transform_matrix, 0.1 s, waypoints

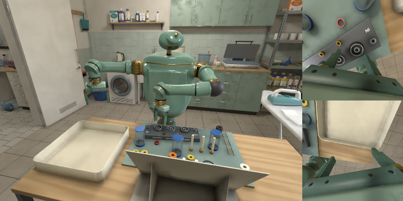R 424 -386 1092, 1 0 -100, 41 -91 1, 110. L 369 -8 968, 1 0 -100, -63 -78 -1, 70. Base. Camera 1211 115 1479, -90 -19 -40, -21 98 0
right matrix: 0.911 0.412 0.012 0.424 0.412 -0.911 -0.003 -0.386 0.009 0.008 -1.000 1.092; gripper: 0.110
left matrix: 0.776 -0.631 0.009 0.369 -0.631 -0.776 0.003 -0.008 0.005 -0.008 -1.000 0.968; gripper: 0.070
base: 0.000 0.000 0.000

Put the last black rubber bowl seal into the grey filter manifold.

right matrix: 0.911 0.412 0.012 0.425 0.412 -0.911 -0.004 -0.385 0.009 0.009 -1.000 1.092
left matrix: 0.774 -0.634 0.004 0.382 -0.634 -0.774 0.001 0.009 0.003 -0.003 -1.000 0.986; gripper: 0.071
base: 0.000 0.000 -0.001
